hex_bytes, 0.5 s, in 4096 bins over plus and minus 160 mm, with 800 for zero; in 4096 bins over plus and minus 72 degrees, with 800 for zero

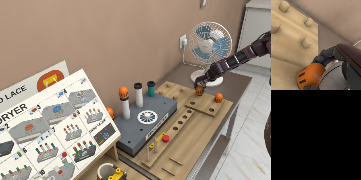R 322 731 1010, 0 100 0, -48 0 88, 34, tips 13 17 104, 21 64 105, 6 64 105, -8 34 49, -18 34 44. Base. Camera 794, -4 57 82, 100 8 0

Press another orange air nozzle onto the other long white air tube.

BF689A4C97FD80374DC078008008007FA7F47FB80080080080180A7F47FC80E7F2800800800
